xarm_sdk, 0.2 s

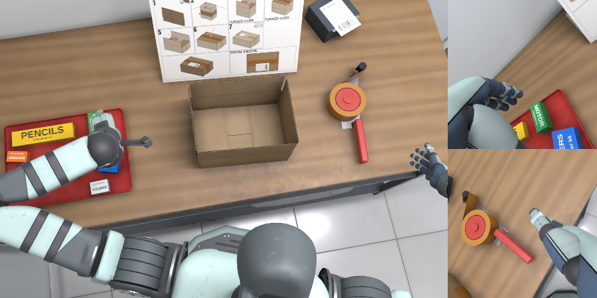R 438 -332 222, 31 88 -36, 43 -46 -77, 24, tips 46 87 62, 22 120 82, 4 127 89, -15 121 82. L 365 385 200, -1 1 -100, -82 -58 1, 81, tips 13 10 103, 18 -89 104, 4 -89 105, -11 -90 102. Base. Camera 110 62 1222, 25 4 -97, 18 -98 1
right.set_servo_cartesian([438.4, -332.2, 221.6, -114.9, -31.7, -5.5])
right.set_gripper_position(250)
right.move_thumb(46.5, 87.2, 62.2)
right.move_index(22.3, 120.5, 81.6)
right.move_middle(3.7, 126.6, 88.7)
right.move_ring(-14.7, 121.5, 81.7)
left.set_servo_cartesian([365.3, 384.7, 199.5, 179.6, 0.7, -54.6])
left.set_gripper_position(850)
left.move_thumb(12.6, 10.3, 102.9)
left.move_index(17.9, -89.0, 104.2)
left.move_middle(3.8, -89.4, 104.7)
left.move_ring(-10.8, -90.3, 101.8)
base.move(0.0, 0.0, 0.0)

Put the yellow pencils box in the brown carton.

right.set_servo_cartesian([438.1, -331.4, 221.9, -114.9, -31.7, -5.5])
right.move_thumb(46.8, 87.6, 62.4)
right.move_index(22.6, 119.8, 82.3)
right.move_middle(3.7, 129.0, 85.3)
right.move_ring(-14.6, 121.5, 81.7)
left.set_servo_cartesian([364.9, 395.2, 202.9, 179.8, 0.6, -43.9])
left.move_thumb(11.9, 10.7, 103.1)
left.move_index(18.0, -88.7, 103.8)
left.move_middle(3.7, -89.2, 104.7)
left.move_ring(-10.8, -90.1, 101.8)
base.move(-0.1, -0.1, 0.0)
